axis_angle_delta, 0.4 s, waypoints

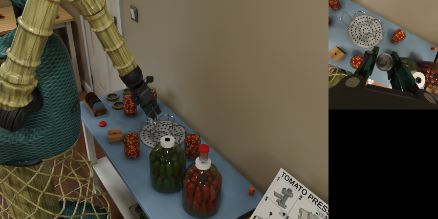R 496 118 1049, 27 31 -91, 78 -62 2, 33. Camera 837 -1118 1911, -19 81 -56, 98 22 -2

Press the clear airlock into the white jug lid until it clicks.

position: 7.6 -9.7 3.4; rotation: 0.17 -0.17 -0.97 24.8; gripper: 2.3
